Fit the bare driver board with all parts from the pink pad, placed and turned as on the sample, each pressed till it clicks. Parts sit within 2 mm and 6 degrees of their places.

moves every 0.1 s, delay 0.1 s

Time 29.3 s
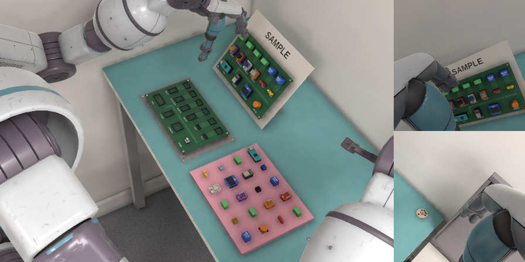C550 R595715387499600500573500568119t521486652i530630654m506630655e511701286 L518728515501600500426501433119t521513652i530370654m506370654e404739511

hold
B497500501
B487501505
B475503510
B463504514
B452505517
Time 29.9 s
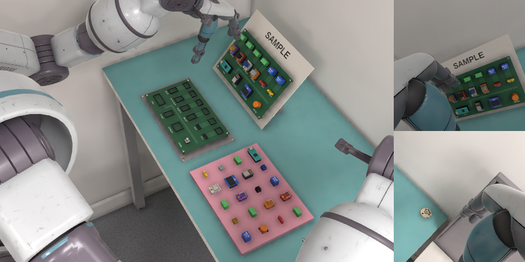C550 R590716388499600500572501569119t521486652i530630654m506630655e509701284 L511729513500600500428500431119t521513652i530370654m506370654e398739508

B444505520
B440506522
B437506524
B437506524
B440505523
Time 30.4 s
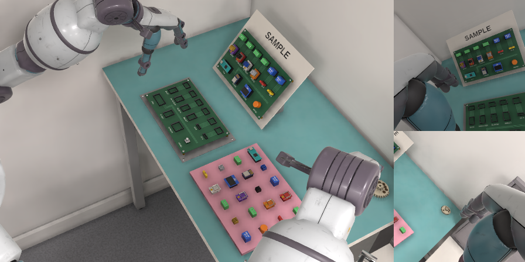C550 R564715383499600500566500575119t521486652i530630654m506630655e493701274 L475728502501600500433500425119t521513652i530370654m506370654e365739489

B445505521
B452504518
B462504514
B473503510
B485502506
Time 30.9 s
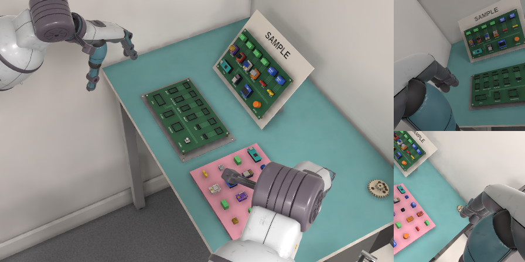C550 R544714377500600501561500579119t521486652i530630654m506630655e480701264 L446728490501600501439501421119t521513652i530370654m506370654e336739469

hold
hold
hold
hold
hold
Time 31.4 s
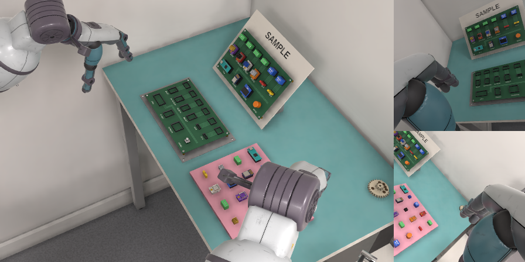C550 R543715378499600500560500580119t521486652i530630654m506630655e478701263 L445729490500600500439500421119t521513652i530370654m506370654e333739466

hold
hold
hold
hold
hold
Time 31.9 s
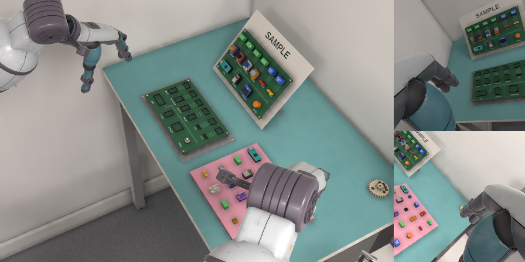C550 R543715378499600500560500580119t521486652i530630654m506630655e478701263 L445728489501600500439501421119t521513652i530370654m506370654e333739466

Rm500499500
Ri498500500m500485501
Ri495500500m500447484
Ri493500499m502431455
Ri494500499m503449447
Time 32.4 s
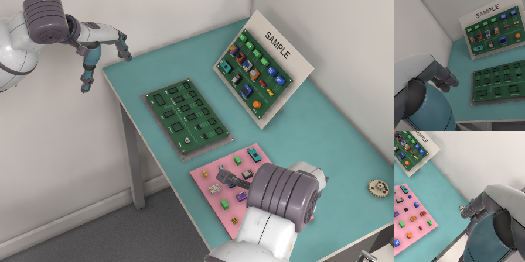C550 R542715378499600500560500580103t521486652i526629653m505589646e478701263 L445728489501600500439501421119t521513652i530370654m506370654e333739466

Rm502480462
hold
Rm500498492
Rm500500495
hold
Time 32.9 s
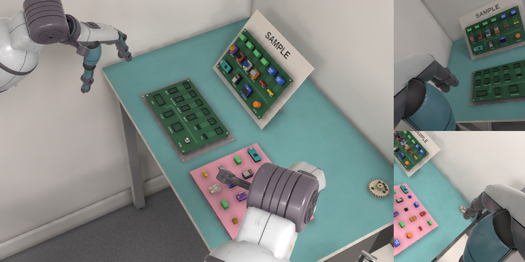C550 R542715378499600500560500580085t521486652i522629653m508554595e478701263 L445728489501600500439501421119t521513652i530370654m506370654e333739466

hold
hold
R499502502t500503501i500490502 L518492493500501494500
R497504505500501500500t500507501i500486502 L536484486500503489500e515495500
R496508509500503500500t500509501i500485501 L542480482500503487500e513487508
R494513514500504500500t500510500i500488500 L541478483499503486500e510483514
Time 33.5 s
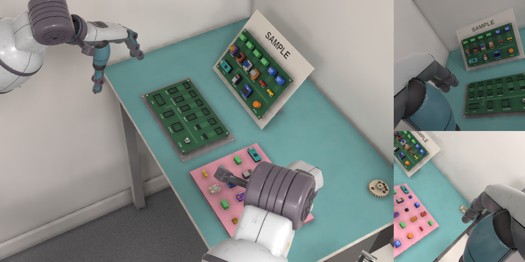C550 R542716379499600500561500579074t522492653i522617655m508555593e478701263 L455724485511599500437507422119t521514652i530370654m506370654e336738465

R491516519500505499500t500510500i500490500 L540478483497502486500e510481515
R488519522500506499500t500510500i500490500 L539478484496500486500e513482512
R487521526501507499500t500510500i500490500 L539475483496499486500e515480511
R486527528501508500500t500511500i500489500 L539476482495499487500e519484506
R485529530501509500500t500511500i500489500 L539476481495499487500e519483506
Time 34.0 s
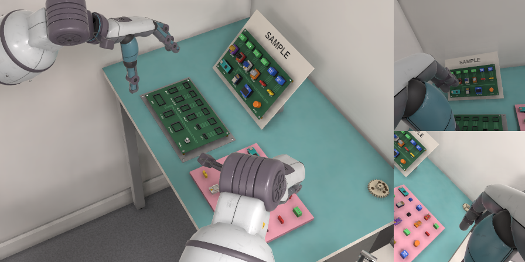C550 R536726391500600500570500572049t522508653i522600654m508555593e480705269 L477711476534594495440517422119t521514652i530370654m506370654e344728472

R484531532500509499500t500511500i501489500 L538476480494499487500e521488500
R483531533500509499500t500511500i501489500 L536473480494499487500e524495490
R483533533500509499500t500510500i501489500 L535473479494499487500e526500484
R484533532501509499500t500510500i500494500 L534473477494500488500e526498485
R484533530501508499500t500510500i500496500 L533473475493500488500e521489495
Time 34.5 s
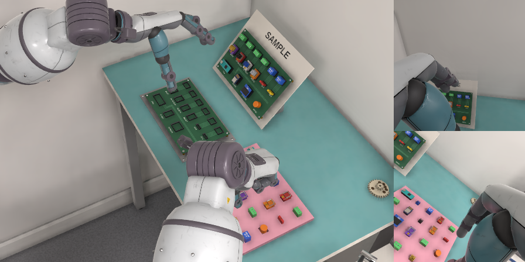C550 R527744408500600500581500558024t521524653i523583655m508555593e478720284 L498697464554583485445521419119t521514652i530370654m506370654e357722470

R485532528500507499500t500510500i500497500 L532472474493500488500e520488495
R486531527500507499500t500501500i500497500m500500499 L530472475494501489500e522493488
R488530523500506499500t501510498i502486497m500500497 L525478478494501490500e520499484
R490528519500505500500t500502500i500499500m500499500 L520481482495501492500e516500487
R492524516501505500500i500501500m500500501 L514486486497501494500e510497494
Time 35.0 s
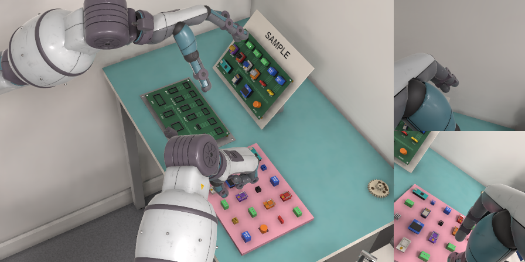C550 R520761422501600500588499547007t522537652i524572653m508555591e472734300 L514683451568569475448521417119t521514652i530370654m506370654e369718464

R493521513500504499500t500509498i501495498m500500499 L508491491498500496500e504495500
R495516509500503499500t499501500i499503501m500500501 L503496496e501496502
R496513507m500500501
R498510504
R499506502i500502500
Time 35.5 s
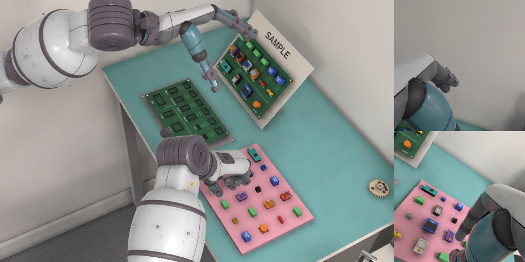C550 R517771428501600500591499542008t521538653i523578655m508554593e468740307 L518679447571566473449521417119t521514652i530370654m506370654e372716463

Ri500501500
L500500500
hold
hold
R502517497500501500500
R503532494500501501500
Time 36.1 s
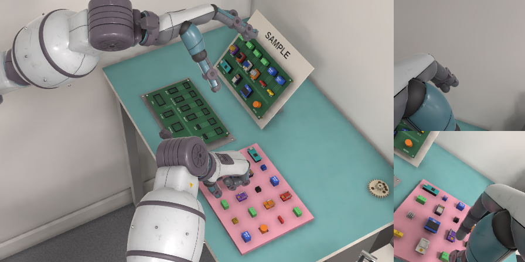C550 R517772428501600501591499542009t521537653i523579655m508555593e467740307 L518679447571566473449521417119t521514652i530370654m506370654e372716463

R502531495
R501518498
R500512500
R499512500
hold
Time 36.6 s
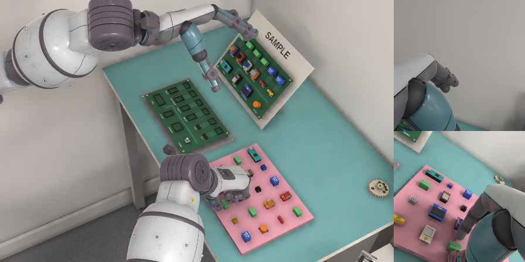C550 R518785427500600500591500541009t521537653i523578655m508555593e463743305 L518679447571566473449521417119t521514652i530370654m506370654e372716463

R499506500t501500500
hold
hold
R499502500t501501500i500498500
R499499500t501500500i500499500
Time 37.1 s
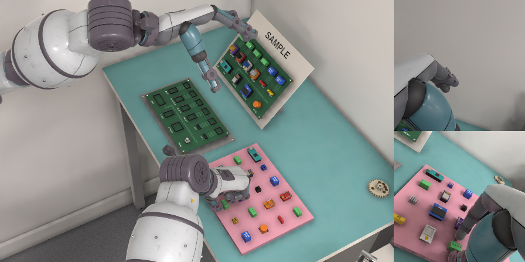C550 R518785427500600501591500541009t521537653i523579655m508555593e463743305 L518679447571566473449521417119t521514652i530370654m506370654e372716463

Rt500502500i500497499m500500497
Rt500502500i500497499m500500496
Rm500500496
R499501500i500499500
R500502500i500502501m500500504
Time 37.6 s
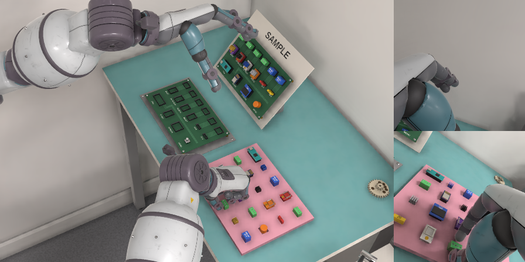C550 R518784427500600501591500541005t522540653i524575654m508555589e463743305 L518679447571566473449521417119t521514652i530370654m506370654e372716463

R500502500t500501500i500501500m500500503
Rt500502500i500499500m500499500
Rm500500497
Rm500500497
Rt500502500i500499500m500500498
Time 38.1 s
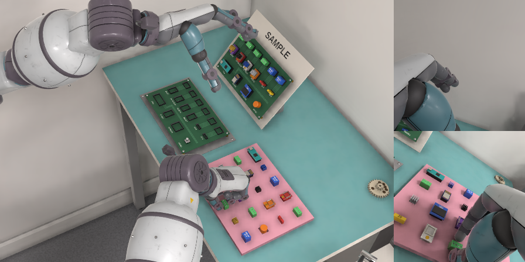C550 R517785427500600501591500541004t522540653i524575654m508555589e463743305 L518679447571566473449521417119t521514652i530370654m506370654e372716463

Rm500500498
Ri500499500
Rt500502500i500499500
Ri500499500
Rt500503500i500499500
Rt500503499i500499500
R501501500i500498500
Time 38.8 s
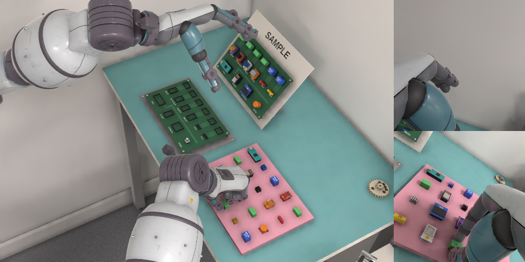C550 R517785427500600501591500541002t521542653i524573655m508555587e463743305 L518679447571566473449521417119t521514652i530370654m506370654e372716463

Rt500503499
R500500500
hold
hold
Ri500498499
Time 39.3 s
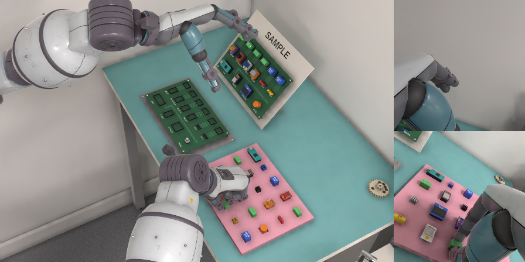C550 R517785427500600501591500541000t521543653i524573655m508555587e463743305 L518679447571566473449521417119t521514652i530370654m506370654e372716463

hold
hold
hold
R500499500
R500497500
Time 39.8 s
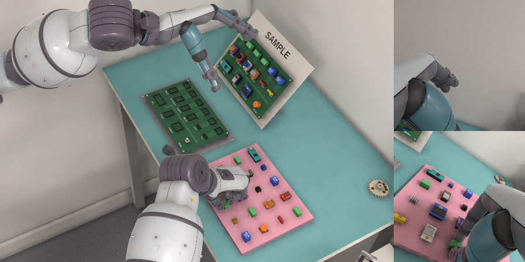C550 R517785427500600500591500541000t521543653i524572655m508555587e463743305 L518679447571566473449521417119t521514652i530370654m506370654e372716463

R501495500
R500493500
R500491500
R499489504
R498487511
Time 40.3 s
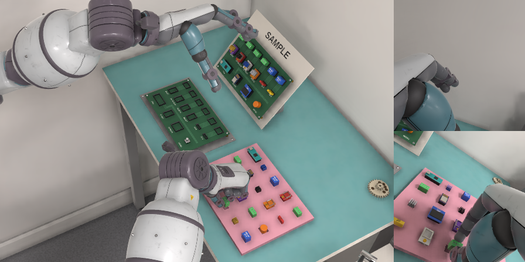C550 R517781427500600500591500541000t521543653i524572654m508555587e464743305 L518679447571566473449521417119t521514652i530370654m506370654e372716463

R495488520e505499519
R493491529
R491494539
R489495547
R487495551
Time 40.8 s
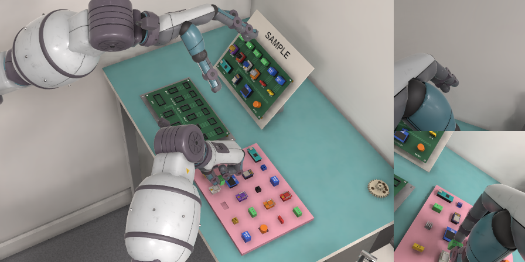C550 R514776442500600500591500541000t521543653i524572654m508555587e465744318 L518679447571566473449521417119t521514652i530370654m506370654e372716463

R487496550
R488498550
R488499550e494496546
R488499550e494494545
R488499550501500499500e492493545
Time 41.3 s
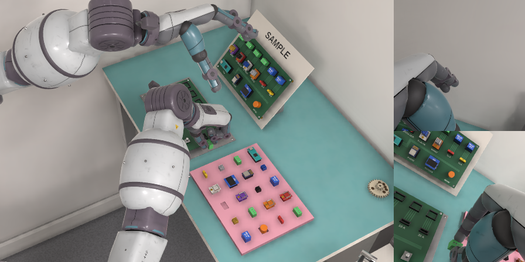C550 R507775470499600500591501541000t521543653i524572654m508555587e462744346 L518679447571566473449521417119t521514652i530370654m506370654e372716463

R487500550
R488499550
R488499550
R488499549
R488499549
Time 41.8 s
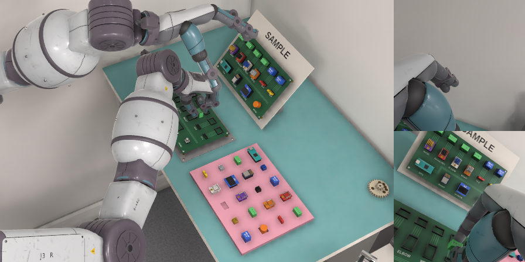C550 R501775498499600500591501541000t521543653i524572654m508555587e456738372 L518679447571566473449521417119t521514652i530370654m506370654e372716463

R488500549
R488500549
R488501547
R491501540
R493502531
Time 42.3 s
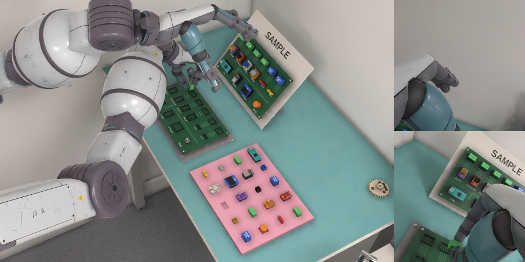C550 R494775524499600500591501541000t521543653i524572654m508555587e447726398 L518679447571566473449521417119t521514652i530370654m506370654e372716463

R496503520
R498504511
R500503504
hold
hold
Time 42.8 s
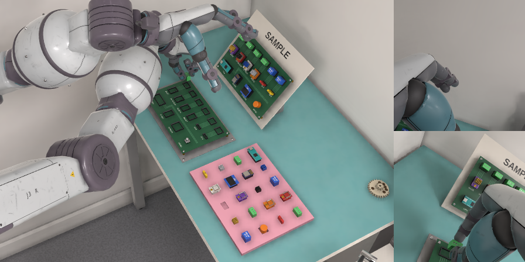C550 R492777532499600500591500541000t521543653i524572654m508555587e442718409 L518679447571566473449521417119t521514652i530370654m506370654e372716463

R500501500
R499502500501500499500
R498510500502500498500
R497519499503501497500e498508495
R498516500502501497500e499506496
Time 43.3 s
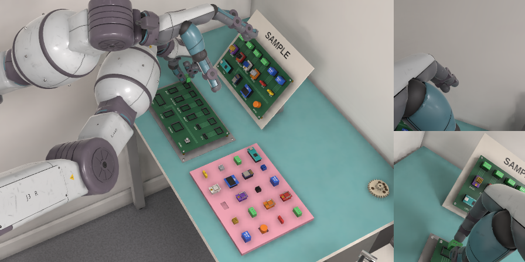C550 R492780532501600502591498540000t521543653i524572654m508555587e442719408 L518679447571566473449521417119t521514652i530370654m506370654e372716463

R500507500
R500504500
R500504500
hold
R499503500
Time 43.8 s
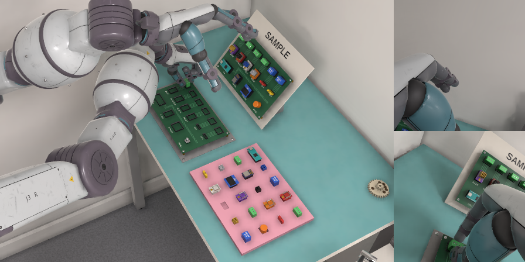C550 R492783532504600504592495540000t521543653i524572654m508555587e441721407 L518679447571566473449521417119t521514652i530370654m506370654e372716463

hold
hold
hold
hold
Rt500501500i500499500
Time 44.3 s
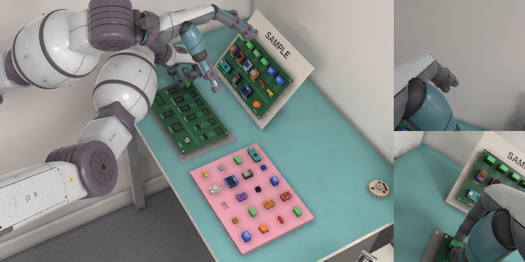C550 R491784532504600504592495540000t521543653i524573654m508555587e441721407 L518679447571566473449521417119t521514652i530370654m506370654e372716463

Rt500501500i500499500
Rt500499500i500501500
hold
Rt500498500i500501500
Ri500501500
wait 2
R500497500i500502500m500500502
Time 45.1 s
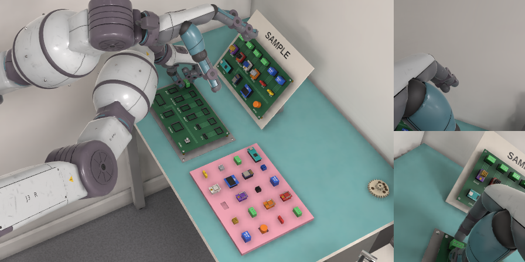C550 R491784532504600504592495540003t521541653i524574655m508555587e441721407 L518679447571566473449521417119t521514652i530370654m506370654e372716463

R500492500t500499500m500500503
R498489498500500501500
R494491495500499504500m500500503
R492495493500499505500
R493499495500500504500t501499500m500500502
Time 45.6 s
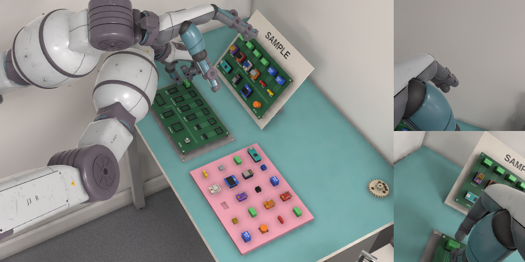C550 R490780531500600504591498541005t521540653i524576655m508554591e442722405 L518679447571566473449521417119t521514652i530370654m506370654e372716463

R495501497500500503500
R497503499
R499507500
R500513500
R500516500
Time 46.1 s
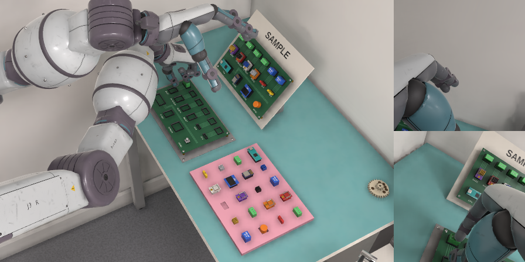C550 R488781530497600505591501541005t521539653i524575654m508554593e442724403 L518679447571566473449521417119t521514652i530370654m506370654e372716463

R499515499i499502501
Ri499503501
Ri499503501
R499509499
R499500499i499504502
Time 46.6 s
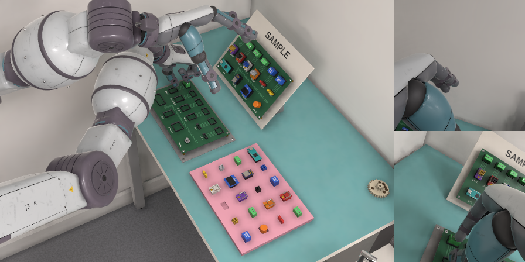C550 R488781530498600506591499541005t522539653i524575654m508554593e442724403 L517680446571566473449521417119t521514652i530370654m506370654e372716463

R500495500
hold
hold
Ri500499499
R500499499i500498499
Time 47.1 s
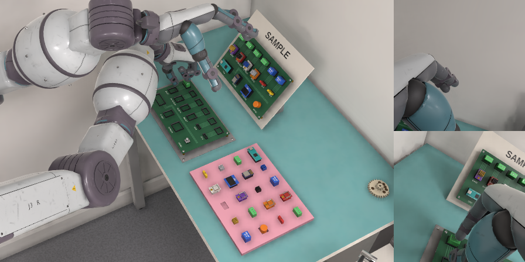C550 R488780530497600504591501541007t522539653i523578656m508554593e442724403 L518679447571566473449521417119t521514652i530370654m506370654e373716463

hold
hold
R500502500
hold
hold
R501498495
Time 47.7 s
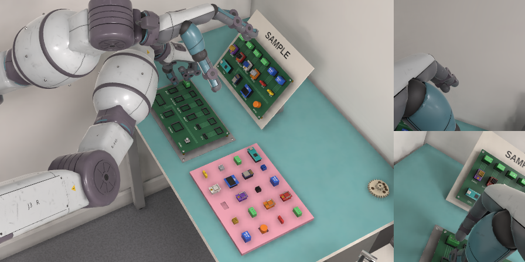C550 R488779530497600504591501541006t522539653i523577655m508554593e442724403 L518679447571566473449521417119t521514652i530370654m506370654e372716463

R504496490
R508497481
R512498473
R516499464e518517466
R519499457499500500500e520518460
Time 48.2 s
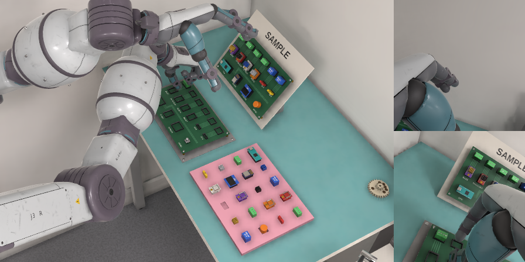C550 R491777522497600504591501541006t522539653i523577655m508554593e446729396 L518679447571566473449521417119t521514652i530370654m506370654e372716463

R520500453e519518458
R520501453e517516458
R520500453e516513458
R520500453499500500500e515510458
R521502453e514509459
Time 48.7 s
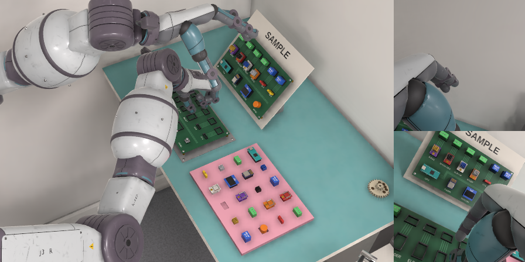C550 R502776497498600504591500541006t522539653i523577655m508554593e456738373 L518679447571566473449521417119t521514652i530370654m506370654e372716463

R521503453e513508459
R521502453e513506459
R520501453499500500500e512503459
R520501453e511502459
R520501454e511500459
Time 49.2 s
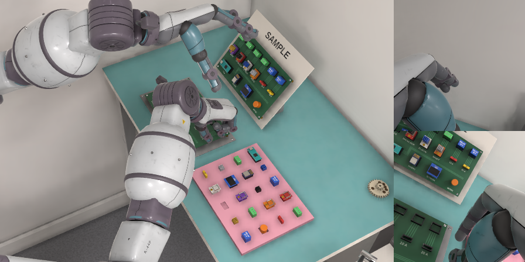C550 R513776471499600503591500541006t522539653i523577655m508554593e463742349 L518679447571566473449521417119t521514652i530370654m506370654e372716463

R521502453499500500500
R521500454
R520501454499501500500
R520502453
R520502454499500501500
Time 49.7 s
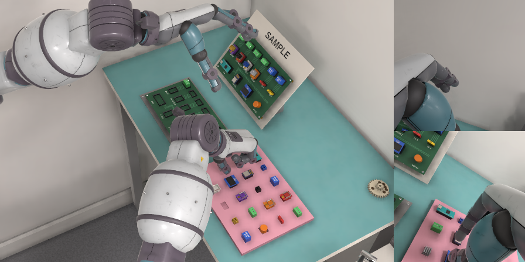C550 R524776446500600502591499540006t522539653i523577655m508554593e467742325 L518679447571566473449521417119t521514652i530370654m506370654e372716463

R519503456e507490460
R516504463499500500500e506490466
R513505471
R508506481
R505507489
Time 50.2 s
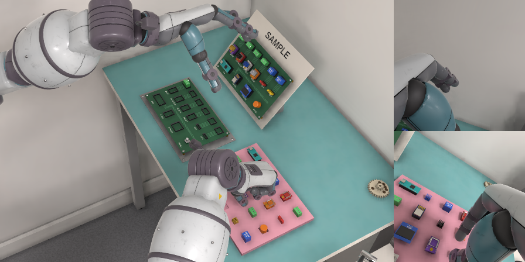C550 R533778424500600501591500540006t522539653i523577655m508554593e470737305 L518679447571566473449521417119t521514652i530370654m506370654e372716463

R502506495
R501502498
hold
hold
R500506500
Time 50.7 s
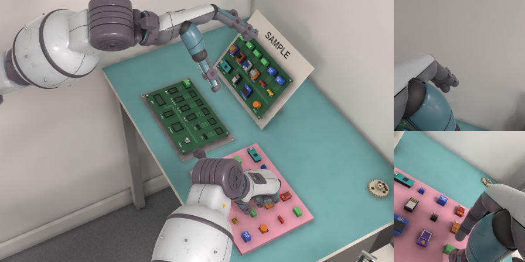C550 R535780421500600501591500540006t522539653i523577655m508554593e469737303 L518679447571566473449521417119t521514652i530370654m506370654e372716463

R500512501
R499514501
R500510501
R500505500
hold
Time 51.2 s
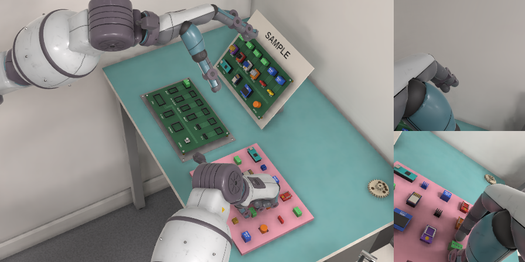C550 R535785421500600501591500540006t522539653i524576655m508554593e468739303 L518679447571566473449521417119t521514652i530370654m506370654e372716463

R499502500
Rt500501500i500498500
Rt500504500i501495500
hold
R500502500499500500500t500504500i501494500
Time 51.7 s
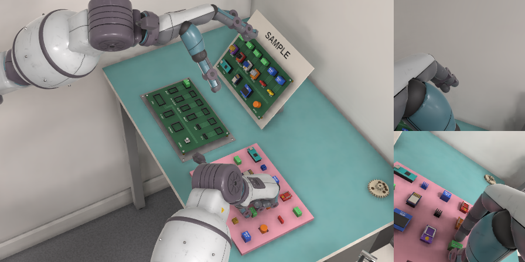C550 R535785421500600501592499540003t522542653i524575655m508554593e468739303 L518679447571566473449521417119t521514652i530370654m506370654e372716463

Rt500501500i501494500
Ri500498499
Rt500502499i500497498m500500498
Rt500503499m500500497
Rt500504499i501496499m500500496
